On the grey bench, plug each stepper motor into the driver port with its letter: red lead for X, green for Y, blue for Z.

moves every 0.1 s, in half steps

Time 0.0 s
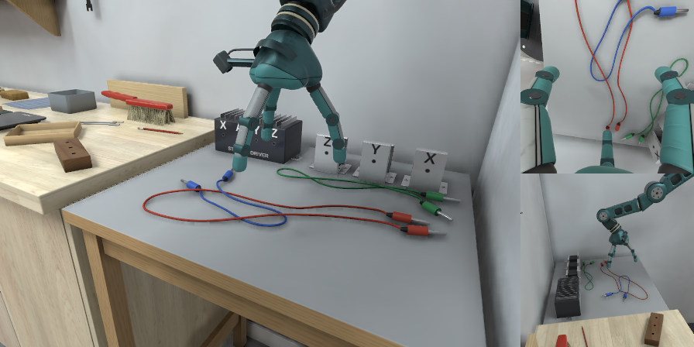C522 R509537370500600500571500570148t500416653i573542653m427542653e487454332

Rt500497499i499499500m501499500
Rt500483491i494496501m506496501
Rt500474484i480489506m520489506
Rt500475483i480489505m520489505
Rt500483486i480489503m520489503
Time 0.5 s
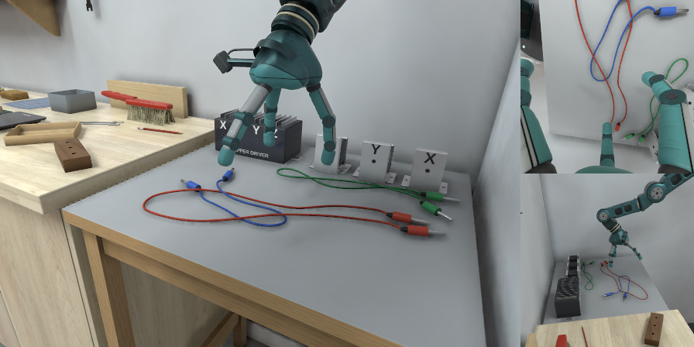C522 R509537370500600500571500570142t500389636i555532658m445532658e487454332

Ri480489501m520489501
Rt500497497i480489500m520489500
Ri481489498m519489498
Ri481489497m519489497
Ri485491496m515491496
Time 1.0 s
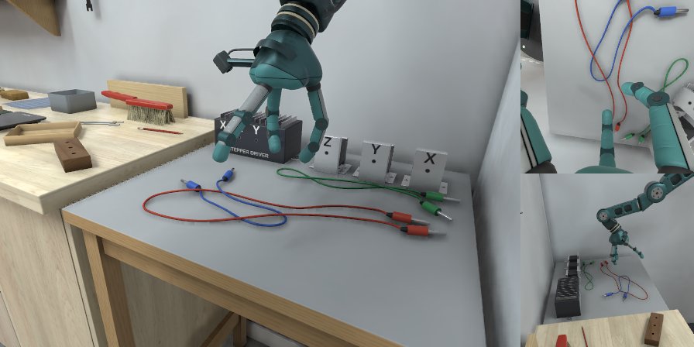C522 R509537370500600500571500570102t500384631i527515656m473515656e487454332

Ri489494496m511494496
hold
hold
hold
R500494500e500494500
R500482500e500482500
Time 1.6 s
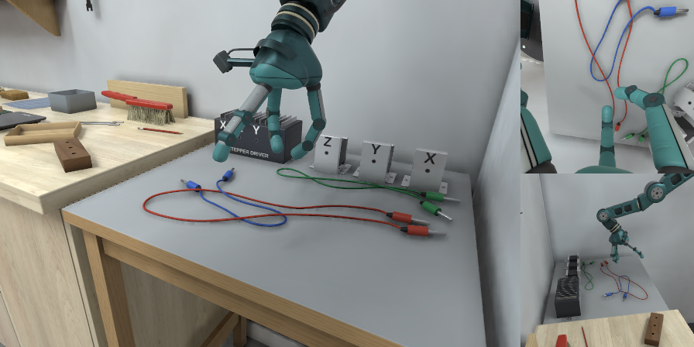C522 R509536370500600500571500570090t500384631i519511652m481511652e487454332

R500470500e500468500
R500466500e500464500
R499474498e500474500
Re500490500
R500500500
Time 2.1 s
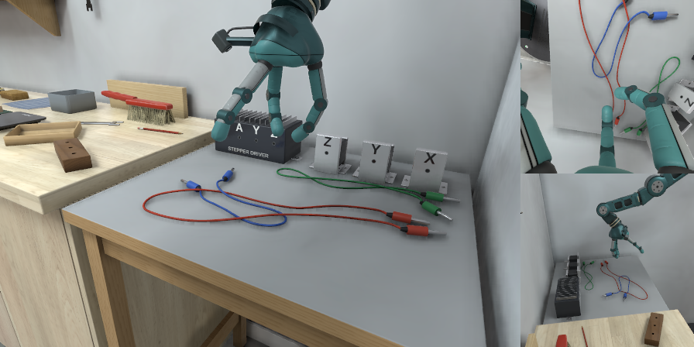C522 R509530370500600500571500570090t500384631i519511652m481511652e487447332

hold
hold
hold
R499506498503490497500
R499516498505480493500
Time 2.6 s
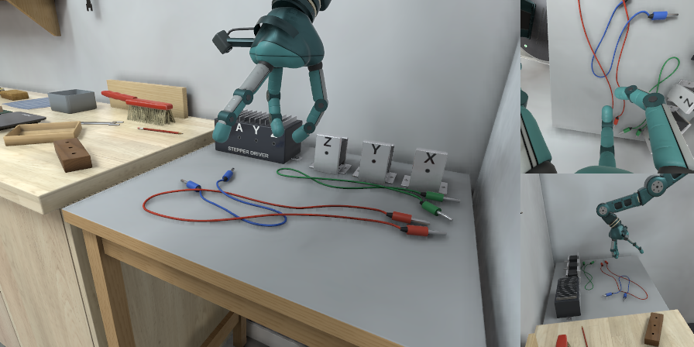C522 R509530370501600501570499572090t500384631i519511652m481511652e486448331

R496524498507472492500
R496524501507466489500
R496526498507464489500
R495528497508462488500
R493528495507458487500
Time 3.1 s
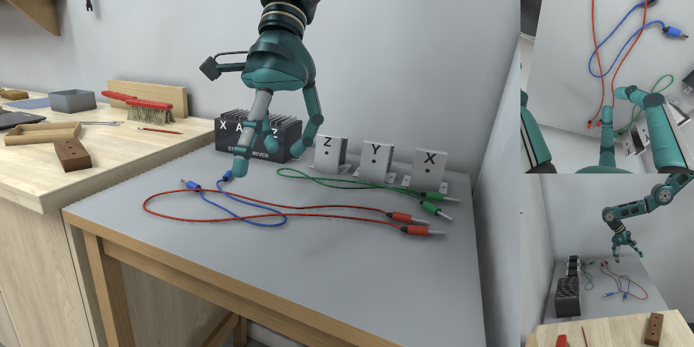C522 R508537370508599509544488589090t500384631i519511652m481511652e479458326

R493528495507454484500
R494526492507452484500
R491526489506450482500
R490522488505448481500
R489520486505448481500
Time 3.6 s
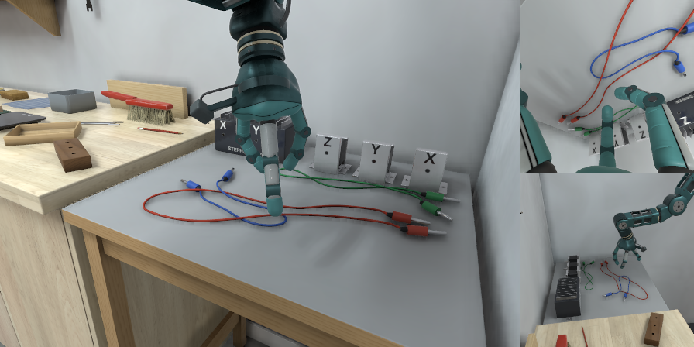C522 R506544368517596521498479598090t500384631i519511652m481511652e468470315

R489516486505448481500
R487512484502448480500
R486510483499450480500
R486508483499450480500
R487506480498450478500
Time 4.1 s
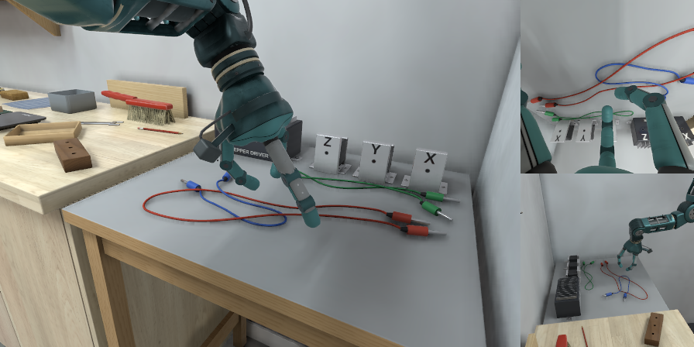C522 R503547364521593531450483585090t500384631i519511652m481511652e458479301

R487504480497450480500
R485502478494450479500
R485500478492450478500
R484500480491452479500
R484498480490452478500
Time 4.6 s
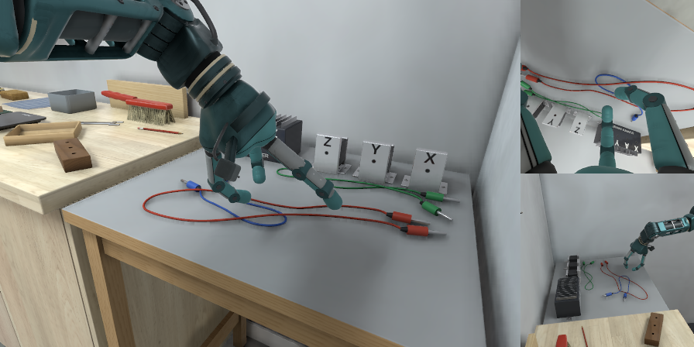C522 R499547359523591536415501553090t500384631i519511652m481511652e451483286

R484498477487452477500
R484498477487452477500
R484496477487452477500
R482494478487452477500
R482494478484454477500
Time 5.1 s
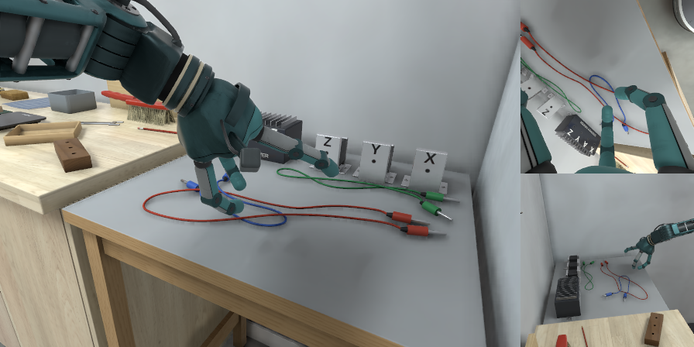C522 R495546353526590535404525509090t500384631i519511652m481511652e447484272

R482494478484456477500
R482494478484458477500
R484494480484460477500
R487494480485462478500
R488496482488466482500
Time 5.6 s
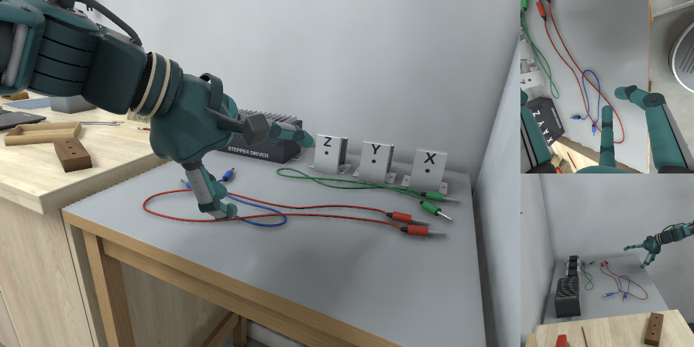C522 R491544347533589533415543468090t500384631i519511652m481511652e445483260

R486496483488470482500
R487496484488472482500
R490496488490476485500
R492496491494482489500
R496498495496490495500
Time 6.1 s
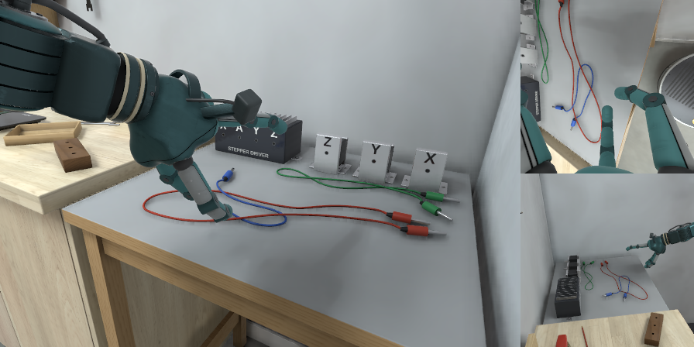C522 R488543343538587533433550445090t500384631i519511652m481511652e444482253

R499500498499496498500
R500500500
hold
B501500501
B508500509
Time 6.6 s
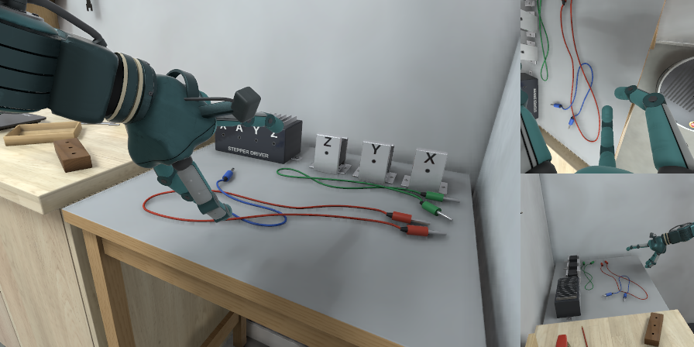C522 R488543343538587533434550444090t500384631i519511652m481511652e444482252

B521500524
B536501541
R505504509 B548502554
B556503563
B560504566
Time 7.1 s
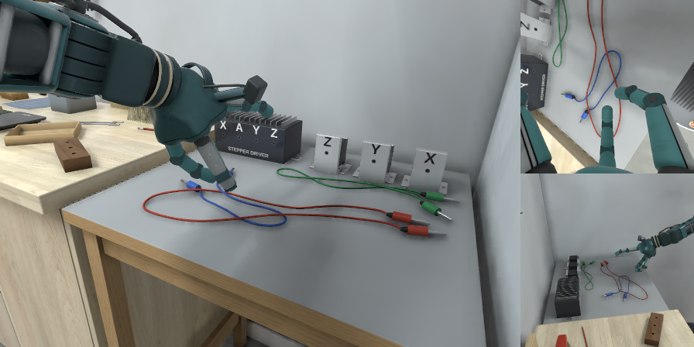C522 R487543365532586539444550434090t500384631i519511652m481511652e458482269

B558503564
B552503556
B542502547
B528501532
B513501514
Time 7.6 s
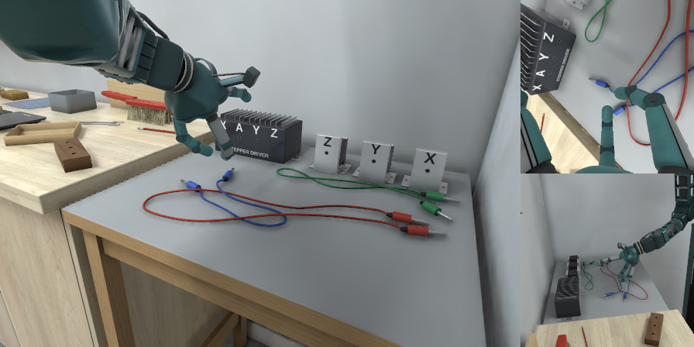C522 R482543394524587543457550424090t500384631i519511652m481511652e472482293

R499498493
hold
hold
hold
hold
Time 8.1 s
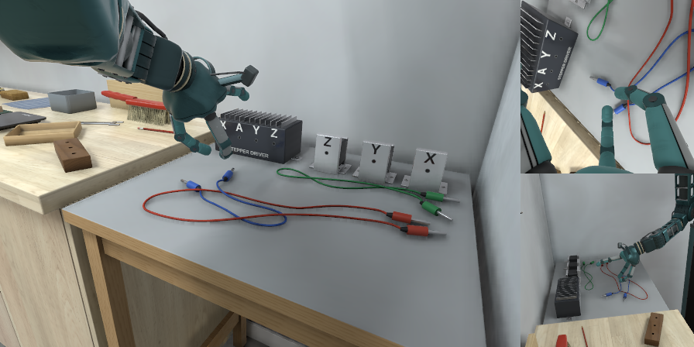C522 R482543393524586544458550425090t500384631i519511652m481511652e472482293

hold
hold
hold
R503520513496490501500 B500500500
R508544529491482505500
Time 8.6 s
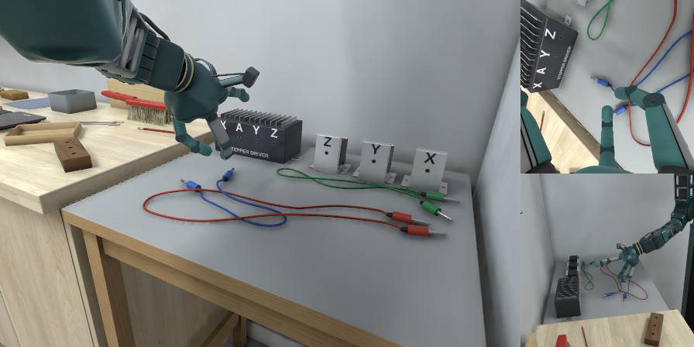C522 R482545395523587543460549423090t500384631i519511652m481511652e471482294

R511556540489478506500
R510552538490478503500
R508540529494486502500
R505530516
R503522507
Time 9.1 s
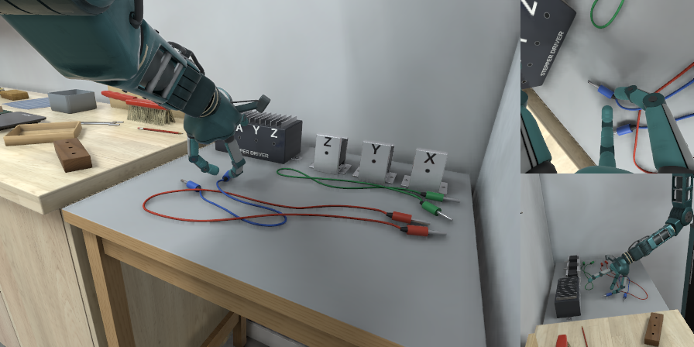C522 R484557403514591540470542415090t500384631i519511652m481511652e468484305

R501518504
R500516503
R500516500
R500510500
hold
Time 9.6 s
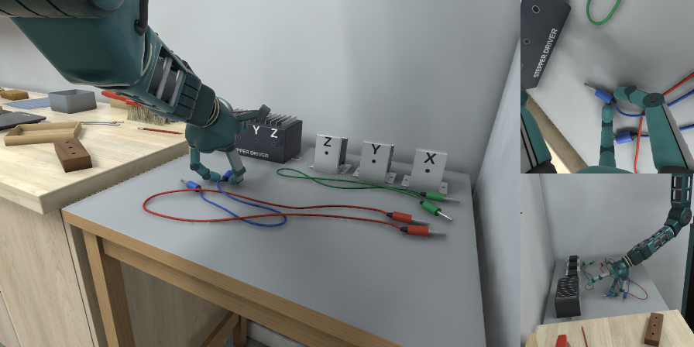C522 R484561403514590540470543415088t500384631i518510652m482510652e468484308

Ri502501502m498501502
Rm497502502
Ri492495501m508495501
Ri483490491m517490491
Ri485491491m515491491
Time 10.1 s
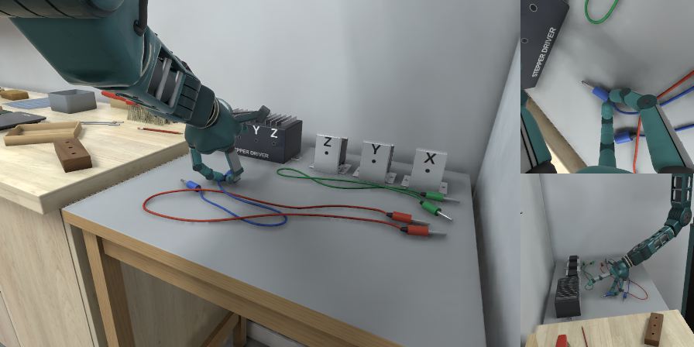C522 R484561403514591540470542415075t500384631i509505650m491505650e468484308

Ri491496494m508495494
Ri494498497
Ri494498497m505496497
Ri494499497m505495497
Ri494499497m505495497
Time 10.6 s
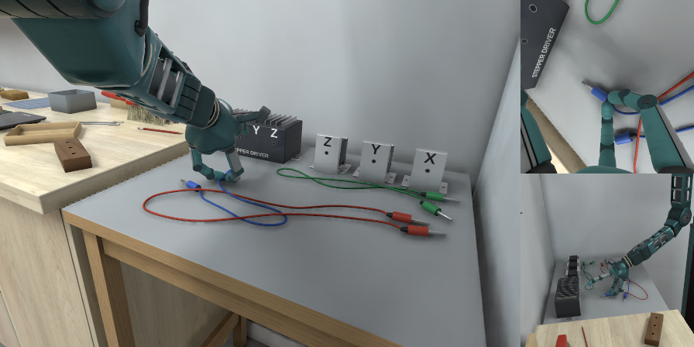C522 R484561403514591540470542415075t500384631i509505649m490506649e468484308

hold
hold
R506476501506502501500
R512454506512508498500
R527450512512516498500
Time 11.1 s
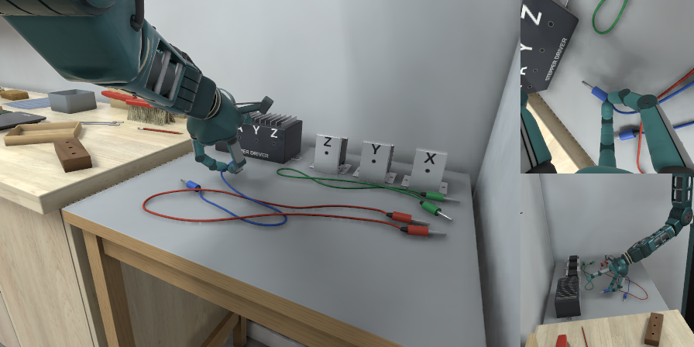C522 R486555404516588544467547418075t500384631i509505649m491505649e467484305

R542456523509524498500
R551472531503530497500
R551488538499528498500
R543502540494520499500
R530508537494512499500
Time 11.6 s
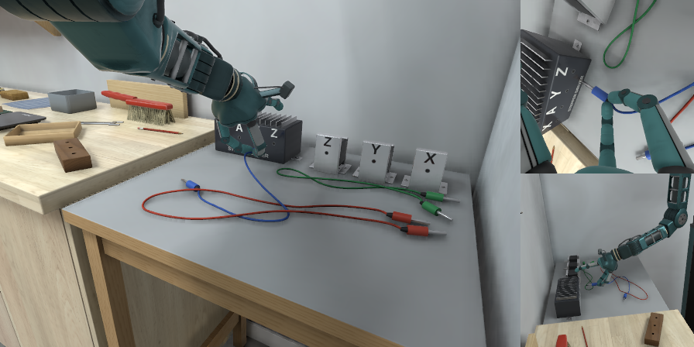C522 R498551413526588540450547427075t500384631i509505649m491505649e468484315

R515508522497506500500
hold
hold
hold
R505500509503500497500
